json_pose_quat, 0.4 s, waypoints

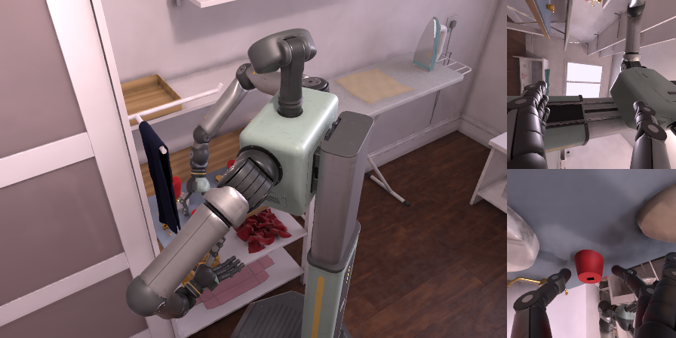R 446 -42 774, -18 52 -84, -95 -31 0, 61, tips 0 -41 144, 23 102 130, 0 39 147, -23 98 134. L 195 140 865, -32 -90 30, 19 25 95, 126, tips 0 76 145, 23 -74 147, 0 -74 147, -23 -74 147. Base. Camera -319 948 2004, 35 -69 -63, -90 -44 -2
{"right": {"position": [0.446, -0.042, 0.774], "rotation": [0.165, -0.777, 0.562, 0.232], "gripper": 0.061, "thumb": [0.000, -0.041, 0.144], "index": [0.023, 0.102, 0.130], "middle": [0.000, 0.039, 0.147], "ring": [-0.023, 0.098, 0.134]}, "left": {"position": [0.195, 0.140, 0.865], "rotation": [0.788, 0.585, -0.076, -0.174], "gripper": 0.126, "thumb": [0.000, 0.076, 0.145], "index": [0.023, -0.074, 0.147], "middle": [0.000, -0.074, 0.147], "ring": [-0.023, -0.074, 0.147]}, "base": [0.000, 0.000, 0.000]}

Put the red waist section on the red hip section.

{"right": {"position": [0.446, -0.041, 0.773], "gripper": 0.050, "thumb": [0.000, -0.034, 0.145], "middle": [0.000, 0.032, 0.147], "ring": [-0.023, 0.102, 0.129]}, "left": {"rotation": [0.788, 0.585, -0.076, -0.173]}}
